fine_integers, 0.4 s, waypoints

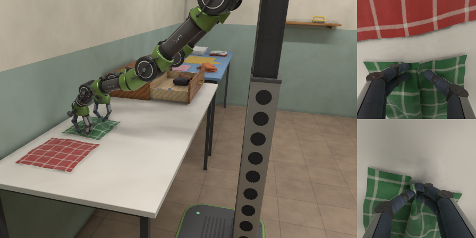R 708 -91 17, 0 0 -100, -96 -28 0, 0, tips 0 -11 146, 12 5 146, -12 5 147. L 720 108 22, 0 0 -100, 97 -25 0, 31, tips 0 25 146, 12 -24 147, -12 -24 147. Base. Camera -43 1327 642, 21 -91 -37, -97 -23 3
70788,-9145,1730,-25123,18832,-18,0,0,-1078,14585,1152,530,14636,-1152,472,14698,71980,10755,2214,-24849,-19179,-50,3143,0,2491,14554,1152,-2361,14654,-1151,-2363,14686,0,0,0

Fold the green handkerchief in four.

70640,-9166,1402,-25229,18773,62,0,0,123,14111,1152,-267,14298,-1151,-506,14302,72354,10566,1838,-24866,-19199,-92,2459,0,2258,14540,1151,-2234,14639,-1152,-2136,14671,9,28,4
